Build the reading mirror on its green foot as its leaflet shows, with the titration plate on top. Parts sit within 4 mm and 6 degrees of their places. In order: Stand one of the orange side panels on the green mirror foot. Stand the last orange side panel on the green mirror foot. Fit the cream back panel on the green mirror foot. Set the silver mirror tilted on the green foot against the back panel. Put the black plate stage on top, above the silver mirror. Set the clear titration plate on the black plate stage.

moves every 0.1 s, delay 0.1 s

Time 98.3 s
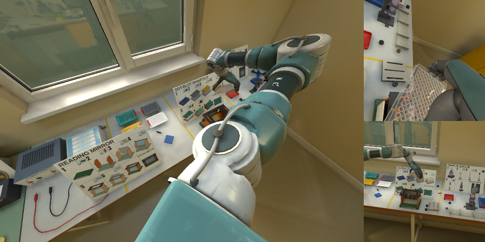C555 R566625398500600500600500508096t516479618i521614620m504613622r487612619l471606602e576543329 E442555

R499507494500496500500
R499517490500492500500
R499530485500488500500
R500540481501484500500
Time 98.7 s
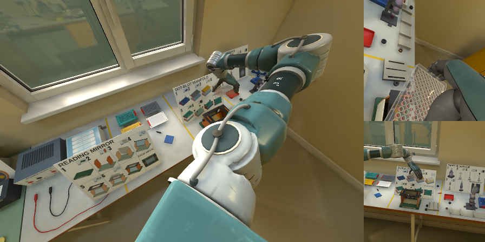C555 R566629396501600499599500515096t516479618i521614620m504613622r487612619l471606602e576542329 E442555

R499547478501481500500
R499550477500480500500e497506504
R498547479500482501500t497506502m500494502r501494502e494509507
R498541483500485501500
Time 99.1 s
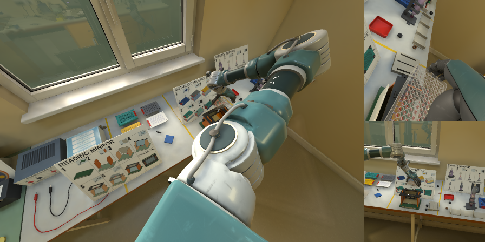C555 R565646389501600500593499537096t516479618i521614620m504613622r487612619l471606602e576542329 E442555

R499531488500490500500
R498521493501494500500
R499511497
hold
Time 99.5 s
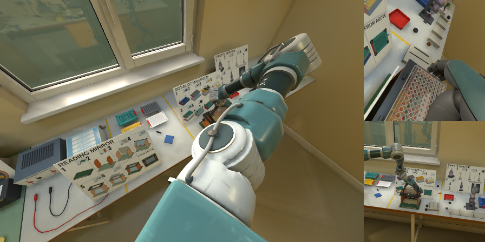C555 R565660384500600500586500551096t516478618i521613620m504612622r487612619l471606602e573545332 E442555

R500499499500500500500
hold
hold
hold
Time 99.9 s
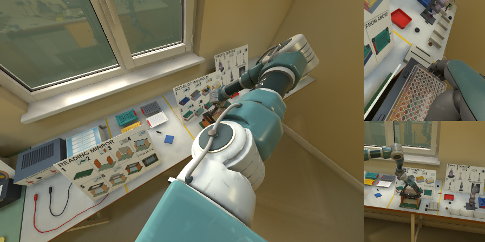C555 R565661384500600500586500552096t516478618i521613620m504612622r487612619l471606602e572546333 E442555

R497501497501500499500
R494502495502499499500
R495503495502499499500
R498503497501500499500
R499503498
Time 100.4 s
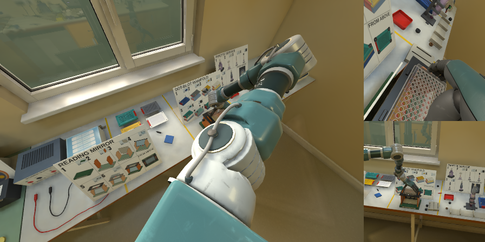C555 R563662383501600502585498553096t516478618i521613620m504612622r487612619l471606602e572546334 E442555

R499503499500500499500
R500502499
R500502498
R500501498
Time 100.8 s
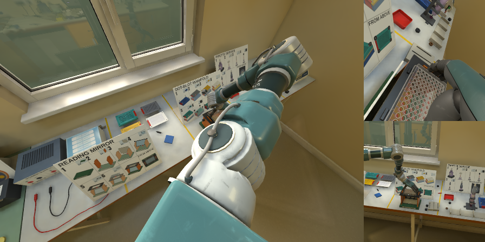C555 R563664383502600502585497552096t516478618i521613620m504612622r487612619l471606602e571547335 E442555

hold
R499500499
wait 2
R500500499t497503501i500498501m500497501r500497501
Rt501500500i500500501m500500501r500500501
Rt500499499i500501499m500501499r500501499l500501499
Rt500498499i500501498m500501498r500501499l500502499
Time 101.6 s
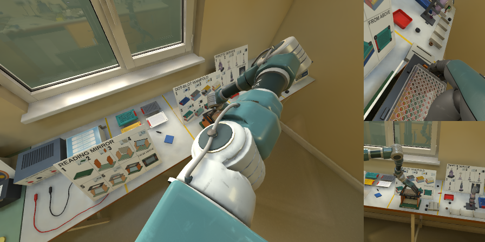C555 R563664383502600502585497552096t516478618i521615620m504614622r487613619l471606601e570548335 E442555

Rt502498499i500502498m500502498r500502498l500504497
Rt501497498i500503498m500503498r500503498l499506496
Rt497495496i500506496m500508494r500509493l500510492
Rr500507495
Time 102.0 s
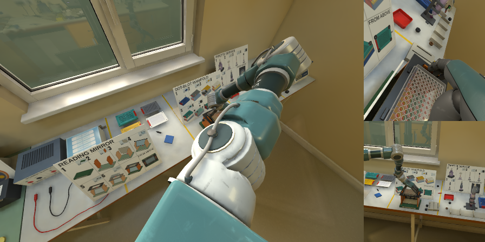C555 R563664383502600502585497552096t516473615i521618616m504618618r487617615l471611598e570548335 E442555

Rt499498498r500506496
Rt501500500l500504496
Rl499504496
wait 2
R500490498
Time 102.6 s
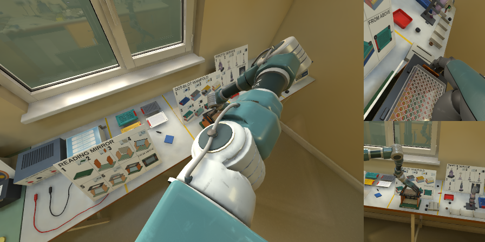C555 R563664383502600502585497552096t515471613i521621614m504622615r487623611l472615594e570548335 E442555

R500481497
R500473492l499503497
R500471485
R500468476e518481479
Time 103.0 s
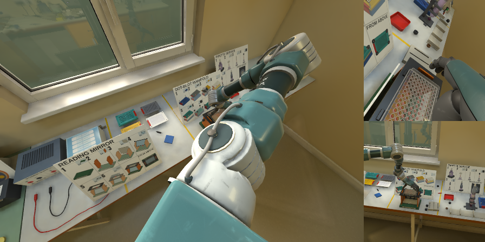C555 R563658382502600502585497552096t515471613i521621614m504622615r487623611l472615594e574544332 E442555

R501466469l499503497e522479473
R501466466e520477472
R501469466
R500476474
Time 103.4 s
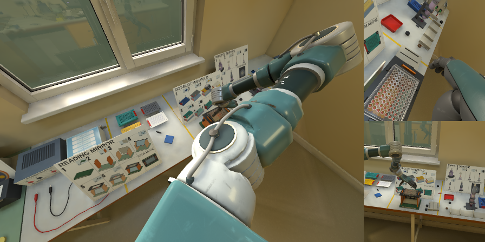C555 R564645371502600503585497552096t515471613i521621614m504622615r487623611l472616593e582535321 E442555

R500483482
R500491491
R500496496
hold
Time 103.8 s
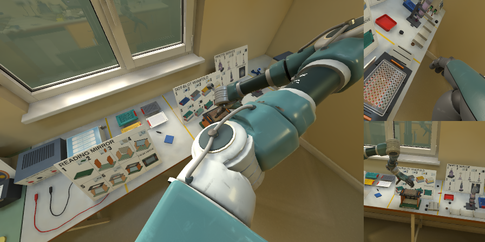C555 R564637363502600503585497552096t515471613i521621614m504622615r487623611l472616593e585529315 E442555

hold
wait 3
R498500500
hold
hold
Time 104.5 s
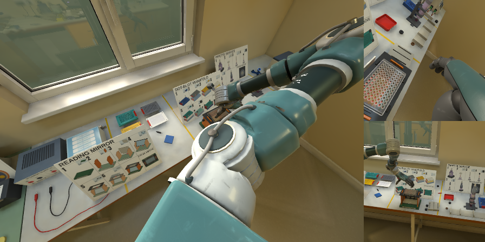C555 R564637363502600502585497552096t515471613i521621614m504622615r487623611l472616593e585529315 E442555

R499499499
hold
hold
hold
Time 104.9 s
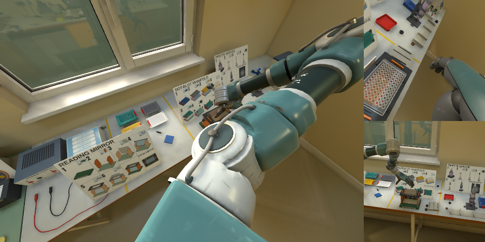C555 R564637363502600502585497552096t515471613i521621614m504622615r487623611l472616593e585529315 E442555

hold
hold
hold
hold
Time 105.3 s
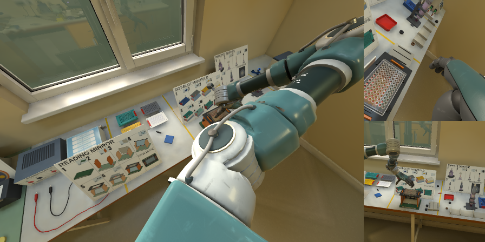C555 R564637363502600502585497552096t515471613i521621614m504622615r487623611l472616593e585529315 E442555

done
